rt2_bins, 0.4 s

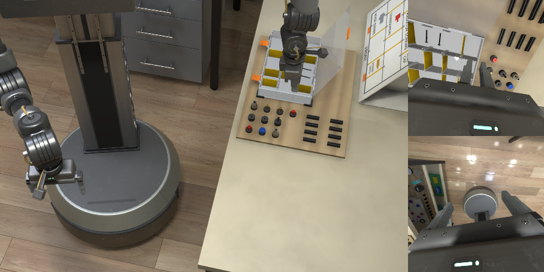R 519 -52 156, 0 0 -100, 0 -100 0, 110. L 151 650 88, 4 14 -99, 95 -30 0, 18. Base. Camera 1341 258 1554, -57 5 -82, 8 100 1

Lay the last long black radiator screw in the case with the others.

0 128 128 128 128 128 128 0 178 92 123 104 135 127 207 128 128 128
